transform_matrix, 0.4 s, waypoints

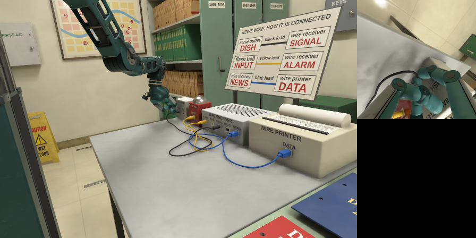R 473 300 40, 49 -1 -87, 87 0 49, 16, tips 0 28 104, 10 6 149, -8 5 148. Base. Camera 40 -635 298, 43 86 -27, 88 -46 -8
matrix: 0.003 0.869 0.495 0.473 1.000 0.000 -0.006 0.300 -0.005 0.495 -0.869 0.040; gripper: 0.016; thumb: 0.000 0.028 0.104; index: 0.010 0.006 0.149; middle: -0.008 0.005 0.148
base: 0.000 0.000 0.000

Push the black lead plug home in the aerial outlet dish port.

matrix: 0.003 0.867 0.499 0.468 1.000 -0.001 -0.005 0.300 -0.004 0.499 -0.866 0.040; gripper: 0.001; thumb: 0.000 0.029 0.105; index: -0.003 -0.002 0.142; middle: 0.003 -0.002 0.140
